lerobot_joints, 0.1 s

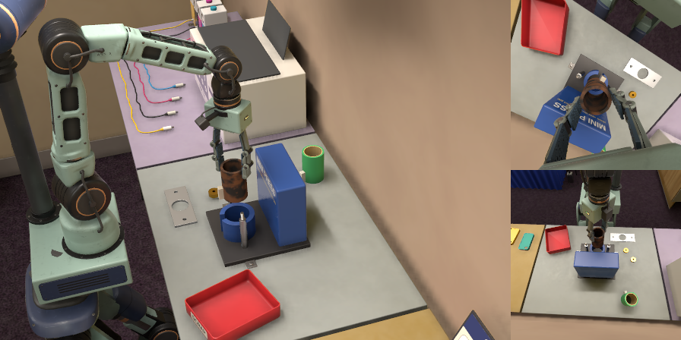R joints -19 0 -15 115 0 65 -40, 394 28 226, 0 -1 -100, -70 71 0, 62. Torso joints 332. Base. Camera 110 -1371 1279, 19 78 -60, 96 -27 -5
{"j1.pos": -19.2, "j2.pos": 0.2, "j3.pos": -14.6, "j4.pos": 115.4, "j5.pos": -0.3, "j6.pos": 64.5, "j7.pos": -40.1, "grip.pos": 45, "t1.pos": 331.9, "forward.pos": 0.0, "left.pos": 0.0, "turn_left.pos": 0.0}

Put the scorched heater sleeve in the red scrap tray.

{"j1.pos": -18.9, "j2.pos": -0.2, "j3.pos": -14.9, "j4.pos": 115.5, "j5.pos": -0.4, "j6.pos": 64.8, "j7.pos": -40.9, "grip.pos": 38, "t1.pos": 331.9, "forward.pos": 0.2, "left.pos": -0.1, "turn_left.pos": 0.0}
